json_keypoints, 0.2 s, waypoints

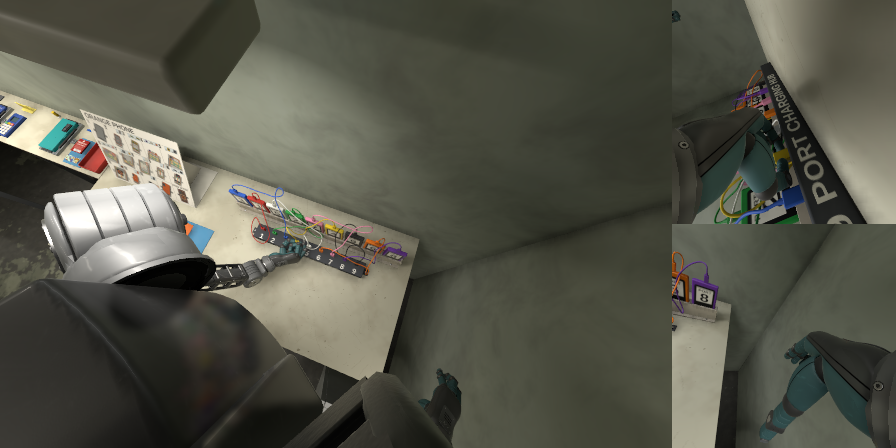R 252 -266 257, -1 0 -100, 100 0 -1, 96, tips 15 -12 123, 21 106 124, 4 106 125, -13 107 122. L 213 324 48, 79 56 -26, -59 81 -3, 2, tips 15 -35 106, 18 -59 108, 7 -45 62, -10 -43 56. Base. Camera 191 42 970, 19 25 -95, 80 -59 0
{"right": {"points": [252.9, -265.6, 377.1, 193.5, -265.9, 257.8, 309.5, -265.7, 256.5], "thumb": [14.9, -12.0, 123.1], "index": [21.1, 105.6, 124.2], "middle": [3.9, 106.3, 125.3], "ring": [-12.5, 106.7, 121.6]}, "left": {"points": [119.0, 257.0, 79.0, 206.7, 333.5, 47.8, 219.9, 315.4, 48.5], "thumb": [15.2, -34.7, 105.8], "index": [18.1, -59.0, 108.1], "middle": [6.7, -45.1, 62.3], "ring": [-10.2, -43.0, 55.7]}, "base": [0.0, 0.0, 0.000]}

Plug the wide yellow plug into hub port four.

{"right": {"points": [252.1, -265.7, 377.1, 192.7, -266.0, 257.8, 308.7, -265.8, 256.4]}, "left": {"points": [111.3, 261.6, 72.4, 202.9, 333.6, 42.0, 214.0, 317.0, 42.5], "thumb": [21.6, -57.3, 91.4], "index": [23.7, -34.7, 91.3], "middle": [6.7, -45.1, 62.2], "ring": [-10.2, -42.4, 56.0]}}
